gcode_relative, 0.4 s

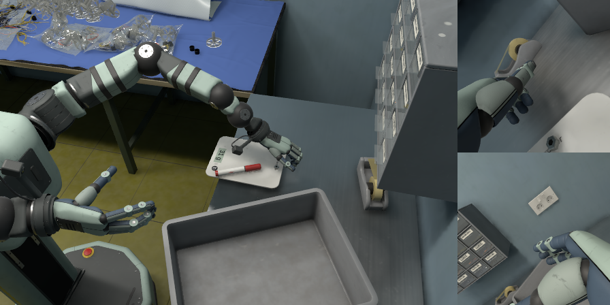R 472 -61 383, 47 88 -7, 87 -47 -13, 81, tips 13 -10 103, 18 89 104, 3 90 105, -11 90 102. L 673 345 38, 17 -3 -99, -99 -1 -17, 0, tips 54 -80 67, 19 -67 88, 4 -70 93, -12 -65 88. Camera 747 -372 863, -21 65 -73, 96 26 -5

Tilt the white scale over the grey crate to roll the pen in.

T2 G91 G1 X-10.4 Y0.4 Z29.5 A-6.1 B1.2 C9.6 S0.0
